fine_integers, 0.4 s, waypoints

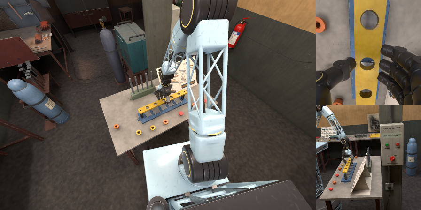R 605 14 137, 0 2 -100, 96 29 1, 42, tips 0 -35 176, 30 30 178, 0 30 178, -30 30 178. Camera 12 189 929, 57 -12 -82, -20 -98 0
60497,1434,13710,-18720,-25138,-259,4187,0,-3526,17551,3034,2973,17845,0,2991,17811,-3034,3003,17784

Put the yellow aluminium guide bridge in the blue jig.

60489,1452,12660,-18720,-25141,-263,2736,0,-742,16603,3034,1409,17416,0,1517,17397,-3034,1542,17383
